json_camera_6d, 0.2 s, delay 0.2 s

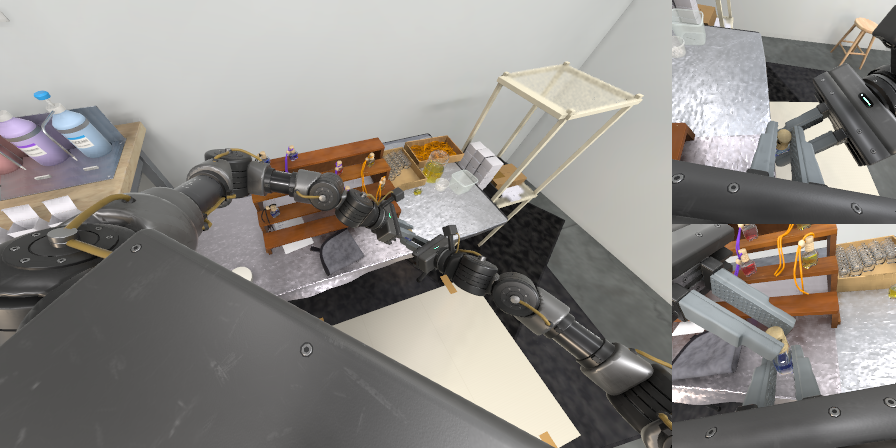R 218 46 685, -48 -34 81, 84 -45 31, 18. L 214 21 655, 82 29 49, 6 82 -57, 16. Camera 696, 0 -57 -82
{"right": {"position": [0.218, 0.046, 0.685], "rotation": [-0.257, -0.825, -0.504, 0.836, -0.451, 0.312], "gripper": 0.018}, "left": {"position": [0.214, 0.021, 0.655], "rotation": [0.567, -0.496, -0.658, 0.056, 0.820, -0.570], "gripper": 0.016}}

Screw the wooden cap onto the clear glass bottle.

{"right": {"position": [0.219, 0.045, 0.683], "rotation": [-0.366, -0.747, -0.556, 0.624, -0.639, 0.449], "gripper": 0.000}, "left": {"position": [0.215, 0.022, 0.655], "rotation": [0.552, -0.347, -0.758, -0.248, 0.800, -0.546], "gripper": 0.000}}
